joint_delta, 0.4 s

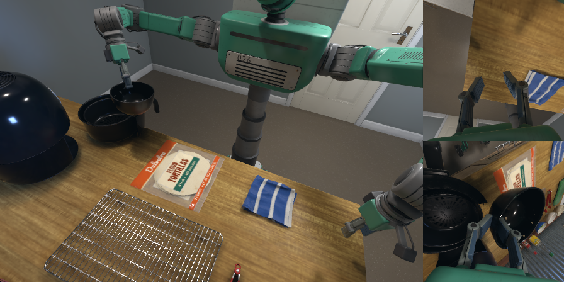R joints 119 88 76 122 -72 -74 71, 416 -405 226, 29 39 -87, 52 70 49, 6. L joints 123 44 37 86 -58 -68 -126, 547 411 113, -7 -5 -100, 51 -86 0, 41. Torso joints 387. Base. Camera 931 148 634, -67 -27 -69, -43 90 6

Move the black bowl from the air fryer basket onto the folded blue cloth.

R480376484541487592580494 L501500500501500501501500 B500500500
